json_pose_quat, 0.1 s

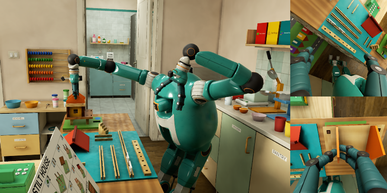R 564 -369 213, -4 -3 -100, -35 -93 4, 1, tips 0 -11 145, 12 8 146, -12 7 147. L 366 318 316, 30 -23 -92, 16 -94 29, 126, tips 0 75 145, 12 -73 147, -12 -73 147. Base. Camera 1092 1226 578, -54 -81 -21, -84 55 3
{"right": {"position": [0.564, -0.369, 0.213], "rotation": [0.018, 0.983, -0.180, -0.017], "gripper": 0.001, "thumb": [0.000, -0.011, 0.145], "index": [0.012, 0.008, 0.146], "middle": [-0.012, 0.007, 0.147]}, "left": {"position": [0.366, 0.318, 0.316], "rotation": [0.135, 0.975, 0.104, 0.142], "gripper": 0.126, "thumb": [0.000, 0.075, 0.145], "index": [0.012, -0.073, 0.147], "middle": [-0.012, -0.073, 0.147]}, "base": [0.000, 0.000, 0.000]}

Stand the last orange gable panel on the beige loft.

{"right": {"gripper": 0.006, "thumb": [0.000, -0.013, 0.145], "index": [0.012, 0.011, 0.146], "middle": [-0.012, 0.010, 0.146]}, "left": {"index": [0.012, -0.074, 0.147], "middle": [-0.012, -0.074, 0.147]}}
